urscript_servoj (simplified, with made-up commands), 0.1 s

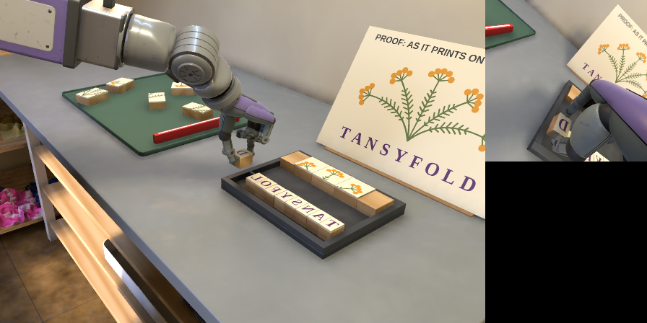R joints 36 76 36 30 -50 -52, 567 -275 69, 1 1 -100, 100 3 1, 10, tips 15 23 122, 15 64 122, 7 32 71, -8 28 65, -17 31 56. Torso joints 710. Base. Camera 99 -868 443, 55 70 -46, 79 -61 2
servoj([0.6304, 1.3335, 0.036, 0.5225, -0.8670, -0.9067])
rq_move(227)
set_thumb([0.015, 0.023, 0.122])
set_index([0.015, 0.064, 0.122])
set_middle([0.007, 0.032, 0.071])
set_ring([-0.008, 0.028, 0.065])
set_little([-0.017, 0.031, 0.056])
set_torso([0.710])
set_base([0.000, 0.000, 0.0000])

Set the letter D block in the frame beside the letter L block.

servoj([0.6348, 1.3237, 0.038, 0.5086, -0.8466, -0.8895])
rq_move(255)
set_thumb([0.016, 0.035, 0.119])
set_index([0.017, 0.054, 0.120])
set_ring([-0.008, 0.028, 0.063])
set_little([-0.016, 0.030, 0.058])
set_base([0.000, 0.000, -0.0002])
